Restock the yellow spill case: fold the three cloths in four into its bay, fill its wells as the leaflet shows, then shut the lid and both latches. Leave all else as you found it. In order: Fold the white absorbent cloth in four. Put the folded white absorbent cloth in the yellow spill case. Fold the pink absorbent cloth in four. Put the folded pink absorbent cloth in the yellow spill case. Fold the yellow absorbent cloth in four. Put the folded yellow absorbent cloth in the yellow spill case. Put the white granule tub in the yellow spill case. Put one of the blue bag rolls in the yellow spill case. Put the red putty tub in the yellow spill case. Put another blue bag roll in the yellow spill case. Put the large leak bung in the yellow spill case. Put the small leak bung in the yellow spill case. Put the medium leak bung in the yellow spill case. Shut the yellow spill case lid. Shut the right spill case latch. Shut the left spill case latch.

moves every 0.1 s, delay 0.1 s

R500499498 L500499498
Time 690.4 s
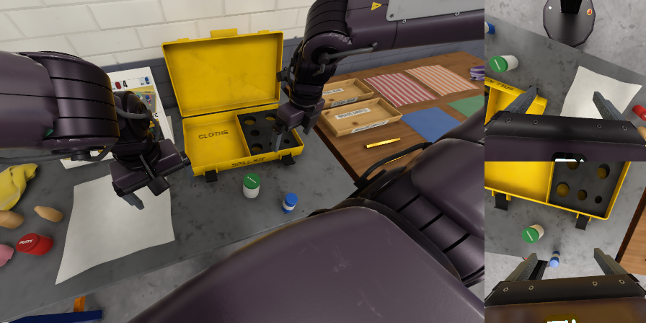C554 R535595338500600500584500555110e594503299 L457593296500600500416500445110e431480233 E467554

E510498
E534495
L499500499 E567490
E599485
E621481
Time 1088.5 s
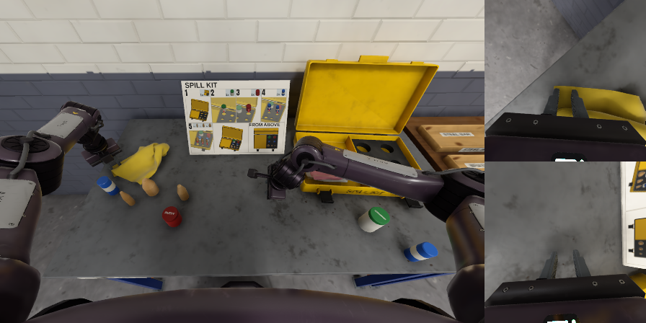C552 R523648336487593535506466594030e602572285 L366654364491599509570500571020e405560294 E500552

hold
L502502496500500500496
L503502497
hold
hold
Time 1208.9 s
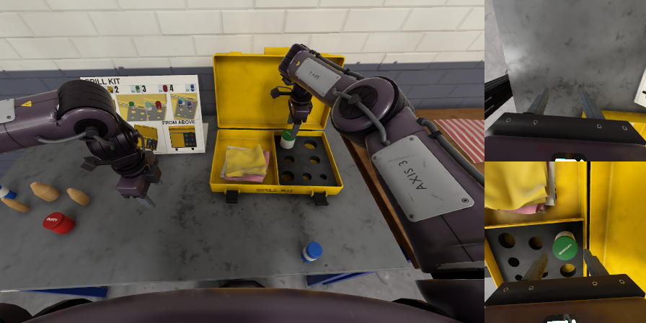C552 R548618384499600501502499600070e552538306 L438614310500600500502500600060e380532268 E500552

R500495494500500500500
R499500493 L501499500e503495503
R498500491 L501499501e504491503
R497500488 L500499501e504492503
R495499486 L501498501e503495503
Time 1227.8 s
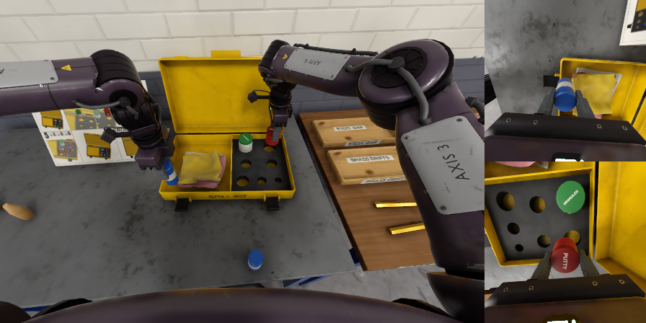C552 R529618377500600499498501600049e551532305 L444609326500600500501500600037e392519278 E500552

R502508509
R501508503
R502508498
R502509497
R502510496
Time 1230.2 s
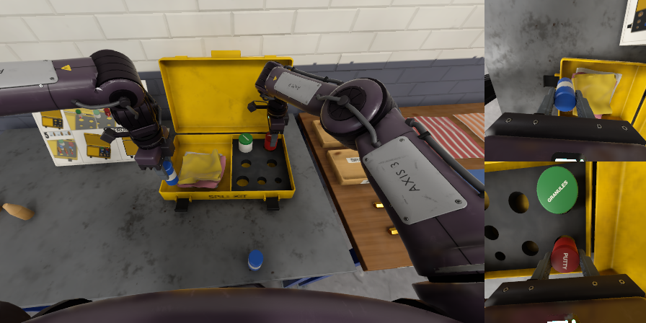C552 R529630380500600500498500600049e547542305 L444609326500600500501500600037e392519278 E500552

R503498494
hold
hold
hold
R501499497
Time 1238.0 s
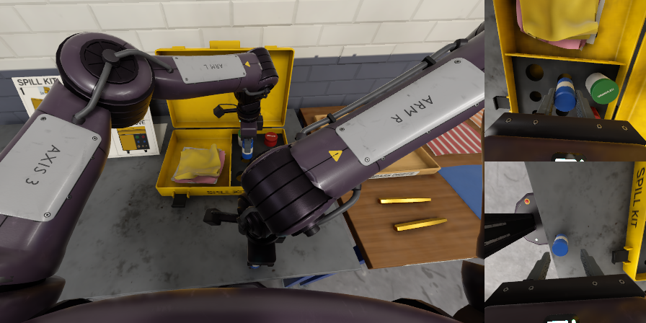C552 R508613276500600500503500600058e571512297 L504616359500600500499500600037e457527303 E500552

hold
R500505495 L499500498
R500511491e494504503 L498501498
R500514492 L498502498
R500513494 L498502498
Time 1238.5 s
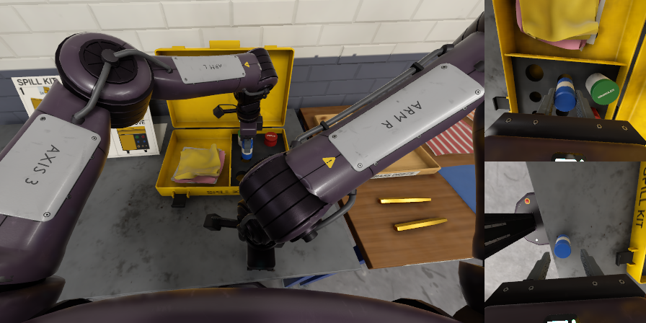C552 R508617274500600500503500600058e569514298 L504617359500600500499500600037e456527303 E500552

R500513496 L498502499
R500513498 L498502499
R499513499 L498502498
R499513499 L498502498
R500513499
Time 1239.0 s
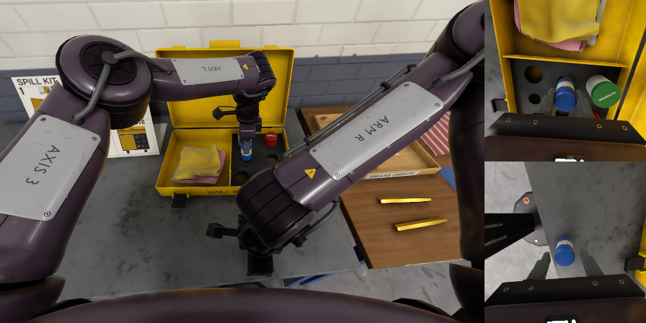C552 R508624273500600500503500600058e565519301 L503618359500600500499500600037e456528303 E500552

R500512499
hold
L499499498
R499500499
hold
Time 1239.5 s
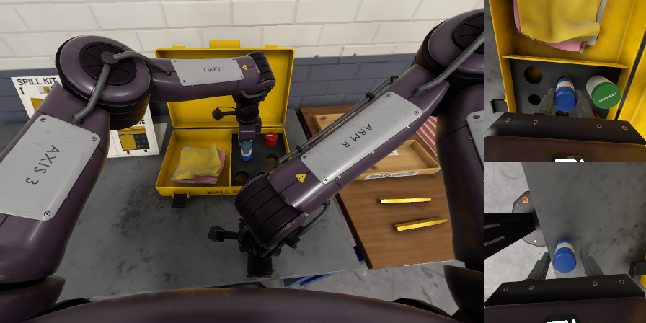C552 R508628273500600500503500600058e564521302 L503619359500600500499500600037e456528303 E500552

hold
R500499499
L499499498
L498499498
R500499499
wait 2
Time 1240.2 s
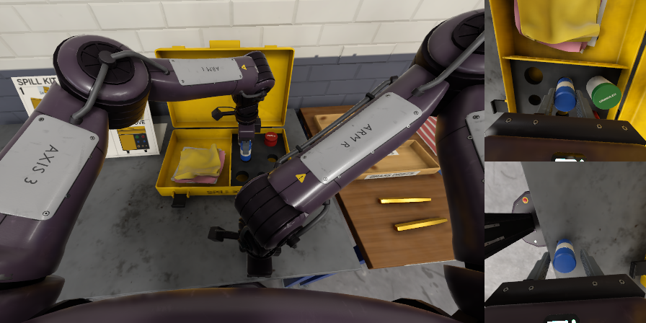C552 R508627273500600500503500600058e565521302 L502619359500600500499500600037e455528303 E500552

R500499498500500500495 L500501498
L500503498
L500504498
R499500499500500500495 L500504499
L499504499
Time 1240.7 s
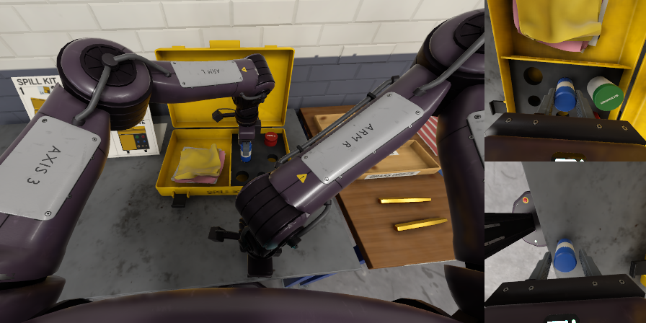C552 R508627273500600500503500600049e565521302 L503620359500600500499500600037e456529303 E500552

R500500499500500500495 L499505498
L499506498
R500499499500500500495 L500507498
R499499499 L500508499
R499499499500500500495 L499507499
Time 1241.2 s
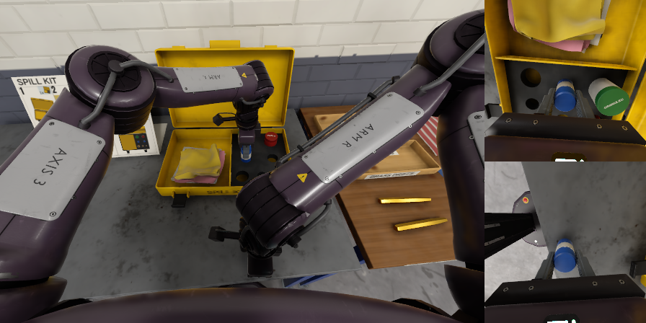C552 R508627273500600500503500600039e565521302 L503625359500600500499500600037e456531304 E500552

L499504498
hold
hold
R500500499500500500495
L499499499500500500514
hold
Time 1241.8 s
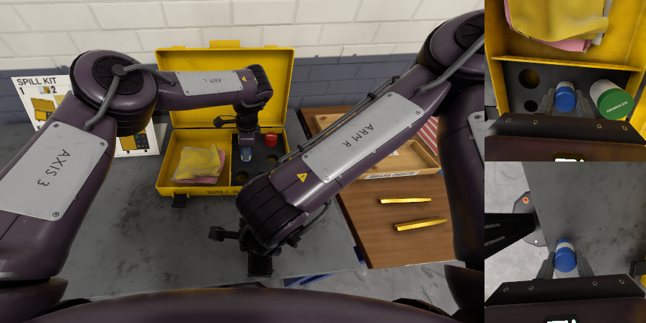C552 R508627273499600500503500600037e565521302 L503626359500600500499500600037e456532304 E500552

hold
hold
hold
hold
hold
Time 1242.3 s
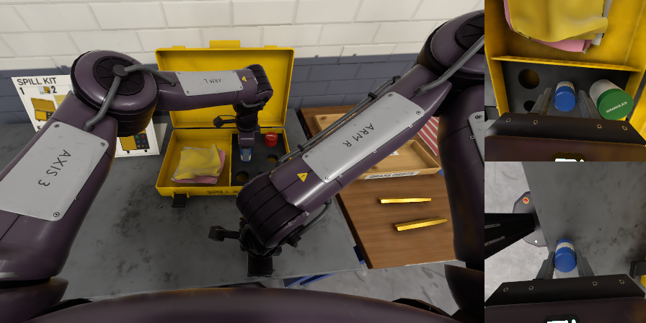C552 R508627273499600500503500600037e565521302 L503626359500600500499500600051e456532304 E500552

hold
R500494499 L499488499
R500488499 L499478498
R499485498e504488495 L500475498
R499485499 L500478498
R501484502 L499480498
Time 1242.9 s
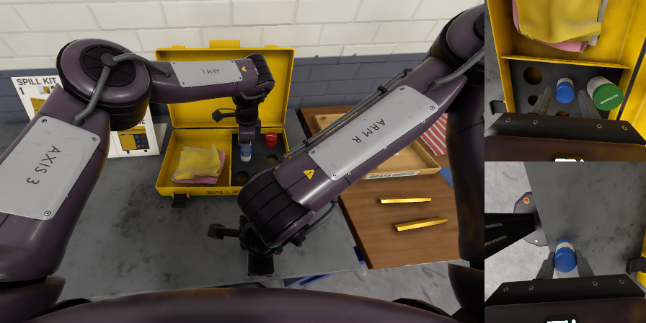C552 R508623273500600500503500600037e567517300 L503618359500600500499500600051e455527303 E500552

R503484506 L498483498
R505483512 L494485496e496489497
R506483517 L489487493
R507484521 L481488489
R508485524 L474490486
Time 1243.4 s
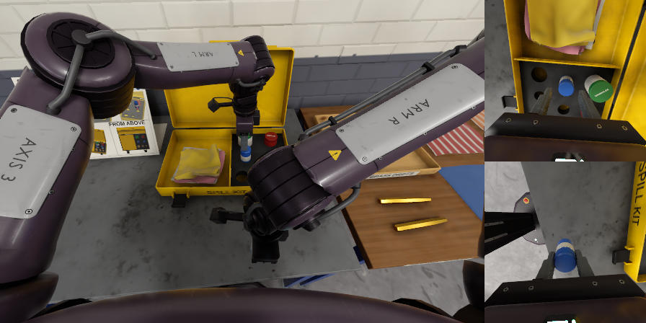C552 R511614280499600500503500600037e577512295 L499609357500600500499500600051e448520302 E500552

R509488525 L471492485
R509491524 L472494484
R509493524e511496493 L474496485
R510495524 L476498486
R511496525501499500500 L477498486
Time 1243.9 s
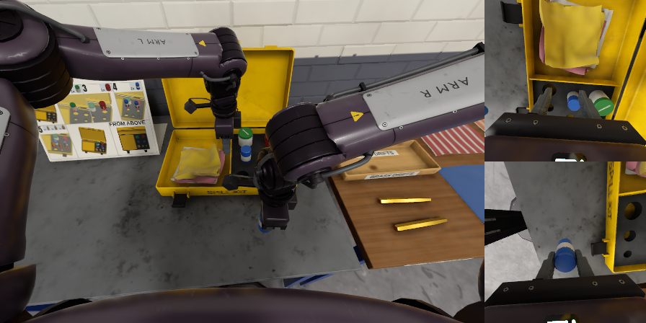C552 R516609294499600500503500600037e586511291 L485606349500600500499500600051e431516299 E500552

R512496526 L477499487500500500503
R513496527 L477499487
R513497528500499499500 L476498486e479496491
R512497529 L476498486
R511497529501499500500 L476499486500500500504
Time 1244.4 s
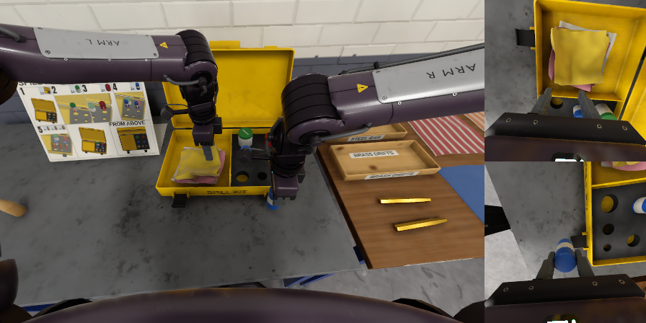C552 R523607309500600500501500600037e590512289 L472606342500600500499500600051e417514294 E500552

R510497529501499500500e498498500 L476499486
R509498530 L476499485
R507498530 L475498485
R505499529500499500500 L475499486500500500503
R503499531 L475499486
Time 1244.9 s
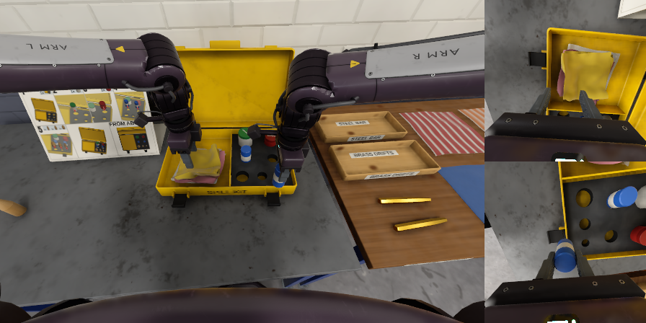C552 R528606326500600500499500600037e588512290 L459605335500600500499500600056e403515286 E500552

R502500533 L475499486
R501501535e480502510 L476499485e483500486
R501502537 L476499485e484500485
R500502535 L475499485
R501503531 L477499486
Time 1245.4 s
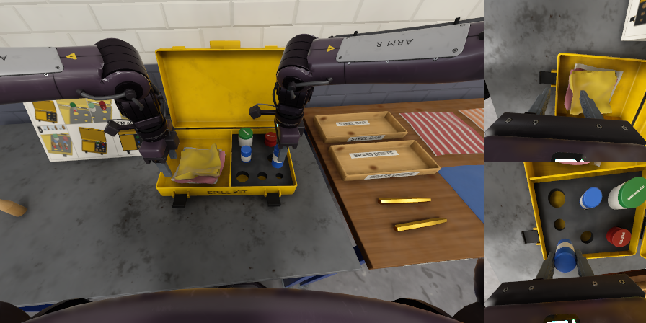C552 R529607346500600499499501600037e578514296 L445605327500600500499500600056e392516276 E500552

R501503525 L486499490
R501503518 L496499496
R501505510
R501506505
R501506503
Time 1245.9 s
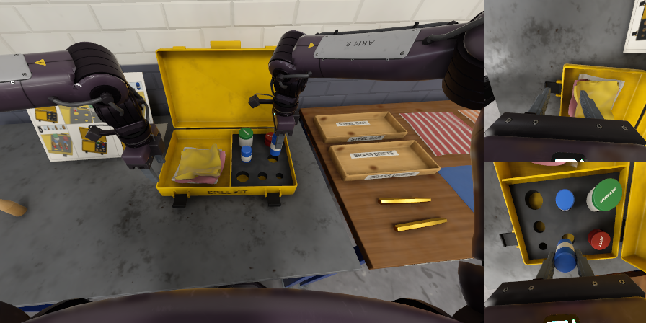C552 R529610357500600500499500600037e572517299 L440605324500600500499500600056e389517273 E500552

R500506502
R500508501
R500509501
R501509500
R501509500
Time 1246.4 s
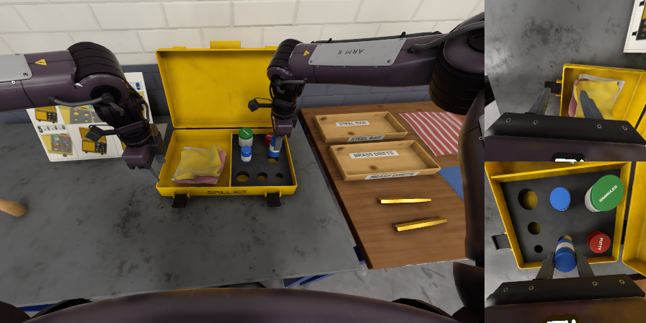C552 R529615359500600500499500600037e570520300 L440605325500600500499500600056e389517273 E500552

R501505499
hold
hold
hold
R501500499
hold
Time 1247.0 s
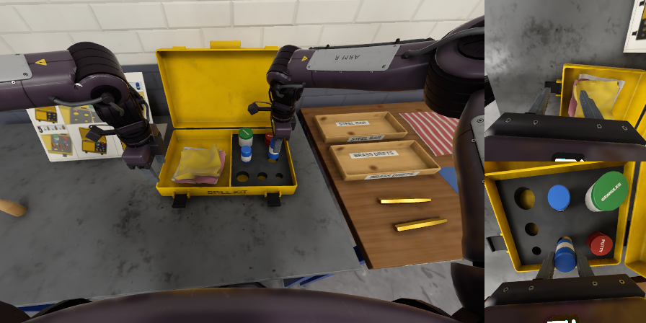C552 R529617359500600500499500600037e570521301 L440605325500600500499500600056e389517273 E500552

L502499500
hold
hold
hold
R501501498
R501503498
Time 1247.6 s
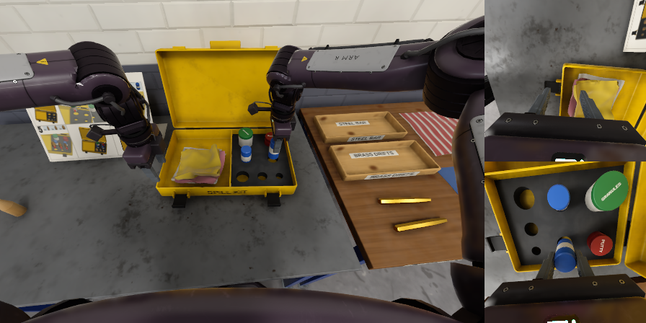C552 R529617359500600500499500600037e570521301 L440605325500600500499500600056e389517274 E500552

R501504499
R501504499
hold
hold
R500499499
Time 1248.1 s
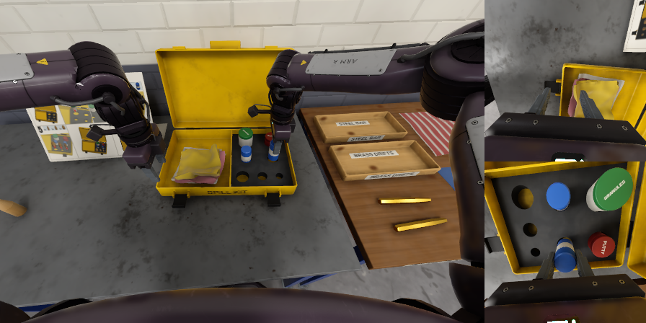C552 R529619359500600500499500600037e570522301 L440605325500600500499500600056e389517274 E500552

hold
R501500498
R501503498
R501506499
R501507499
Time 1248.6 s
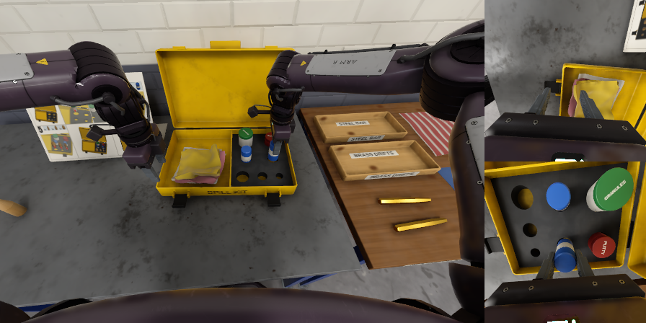C552 R529620359500600500499500600037e570523302 L440605325500600500499500600056e389517274 E500552

R501507499e500511503
R501507498
R502507498
R501507498
R501507499
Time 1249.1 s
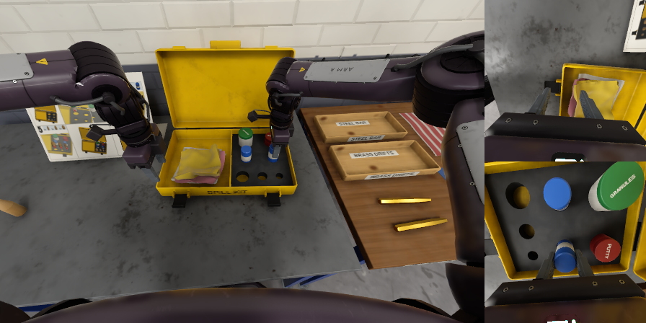C552 R529624359500600500499500600037e571527302 L440605325500600500499500600056e389517274 E500552

R500504499
hold
R501499498
hold
hold
hold
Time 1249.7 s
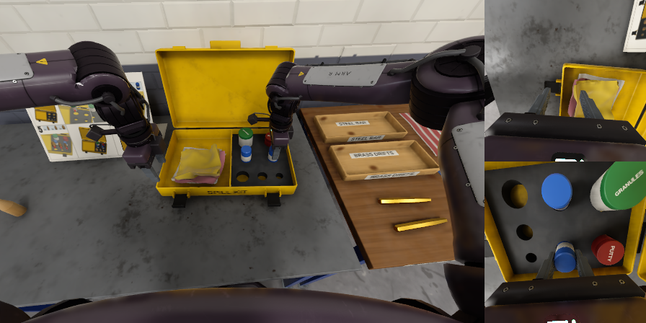C552 R529626359500600500499500600037e571528303 L440605325500600500499500600056e389517274 E500552

hold
R502499498
hold
hold
hold
R501500499500500500514
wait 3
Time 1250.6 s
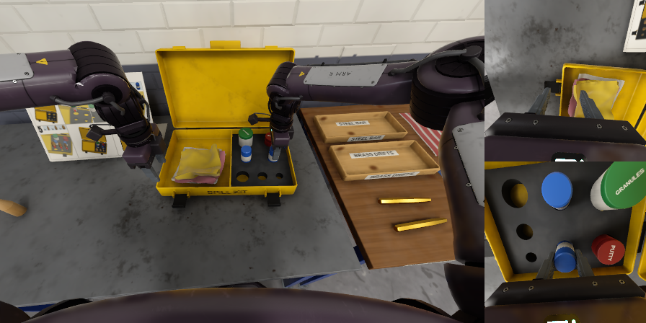C552 R529626359500600500499500600038e571528303 L440605325500600500499500600056e389517274 E500552

hold
hold
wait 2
R500488499
R500478498
R501475498
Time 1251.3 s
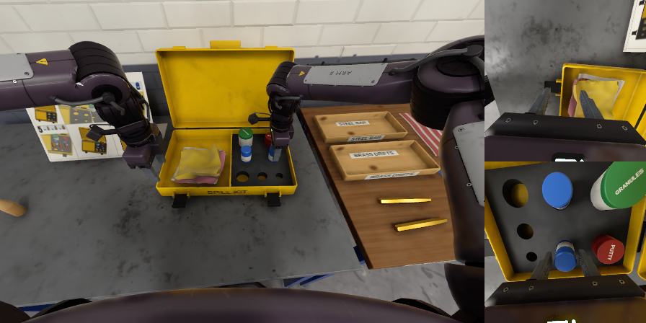C552 R529623359500600500499500600051e571525302 L440605325500600500499500600056e389517274 E500552

R502478498
R501481500
R501483499
R502484496
R505486491 L501499498500500500503
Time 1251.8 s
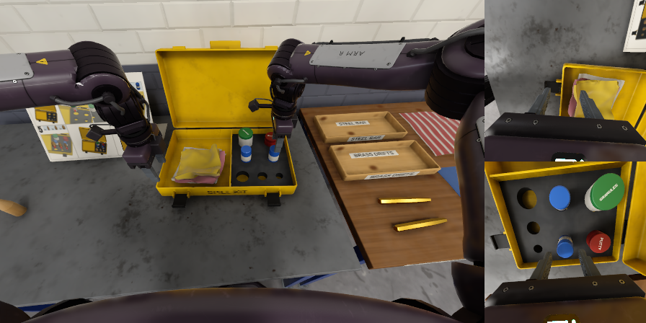C552 R529612359500600500499500600051e573520300 L440605325500600500499500600056e389517274 E500552

R508488486 L504499499
R510489483 L507499500
R512491481 L511500501
R513494481500500500497e516493491 L516500503
R512498482 L521500505
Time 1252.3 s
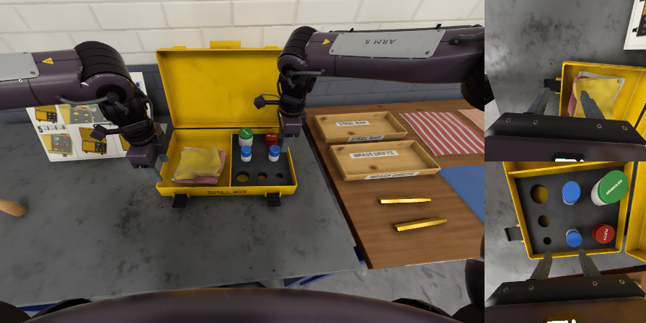C552 R534606351500600500499500600051e582516295 L444605326500600500499500600059e392516277 E500552

R512499482 L525501506
R513499482 L530501506e525495520
R513499481500501500496 L534501507500501500503
R514500481 L537501508
R515500481 L540501509
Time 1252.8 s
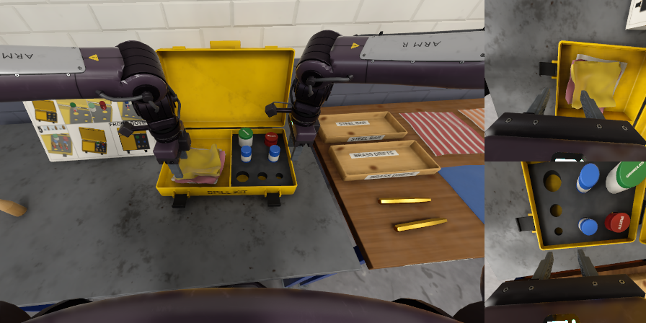C552 R540606341500600501500499600046e592515290 L459606330500600500500500600059e405514287 E500552

R515500480 L542501510
R516500479 L544502511e543501521
R516501479 L547502512
R516501480500501500497 L545501511
R510500487 L528501506
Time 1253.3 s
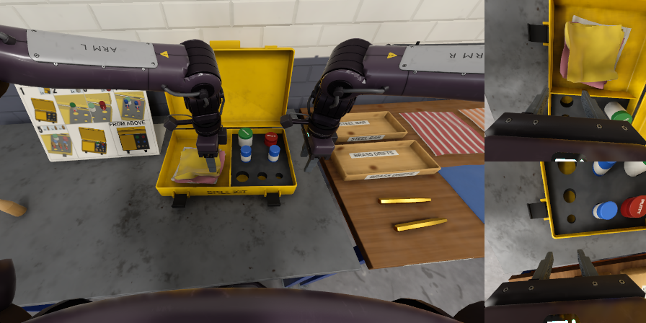C552 R549607331500600501500499600046e603516282 L483607337500600500500500600062e426515297 E500552

L508500501
hold
hold
hold
hold
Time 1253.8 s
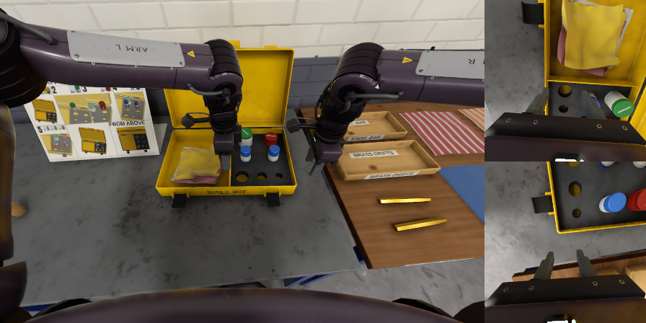C552 R550607329500600500501500600043e604516281 L488608338500600500500500600062e428516298 E500552

hold
hold
hold
hold
hold
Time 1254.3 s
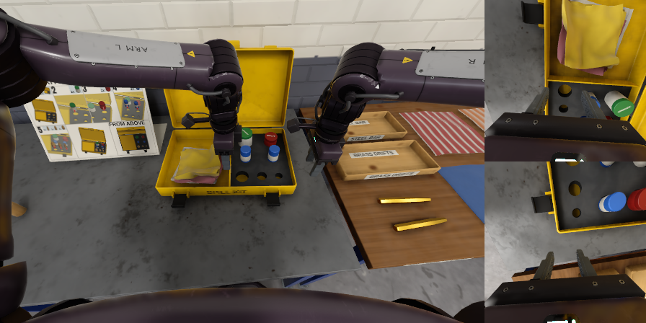C552 R550607329500600500501500600043e604516281 L488608338500600500500500600062e428516298 E500552

R498499499
L497500499
hold
hold
hold
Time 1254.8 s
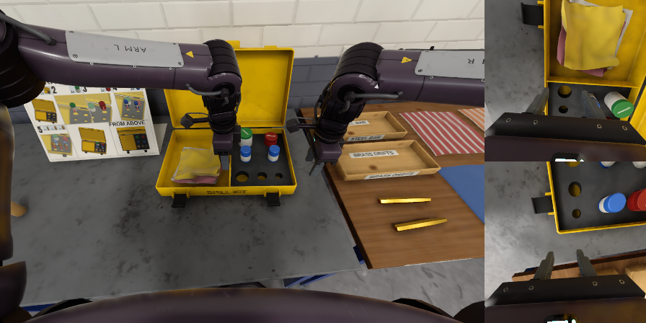C552 R550607329500600500501500600043e604516281 L487608338500600500500500600062e428516298 E500552

R499499499
B500503501
B501509503
B501516505
B502522507
B502528509
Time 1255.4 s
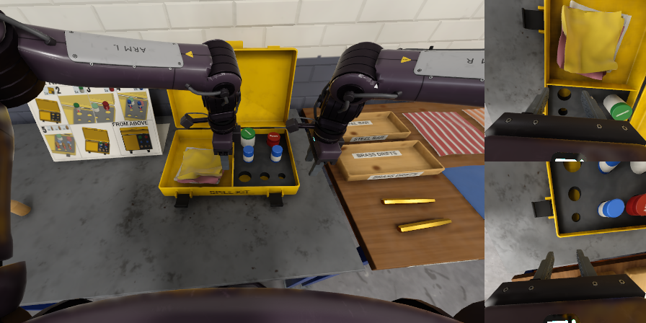C552 R549607329499600500501500600043e600516282 L487608338500600500500500600062e424516298 E500552

B502534510
B503540512
B503546514
B503551516
B503555517
